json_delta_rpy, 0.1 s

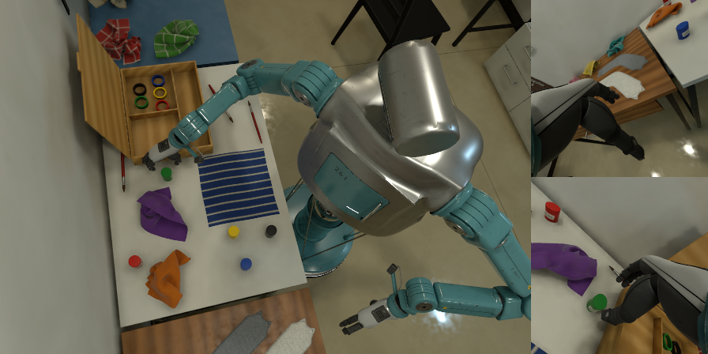R 399 -486 114, 0 0 -100, 83 -55 0, 61, tips 15 9 124, 21 85 126, 4 85 125. L 327 270 130, 0 0 -100, -97 25 0, 96, tips 15 12 123, 21 -106 124, 4 -106 125. Base. Camera 631 -21 1275, -35 -16 -92, -67 73 12

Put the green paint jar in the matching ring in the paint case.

{"right": {"position": {"x": 0.1, "y": 0.1, "z": -9.0}}, "left": {"position": {"x": 0.6, "y": 0.2, "z": -10.0}, "rotation": {"roll": 0.1, "pitch": 0.2, "yaw": 0.0}}}
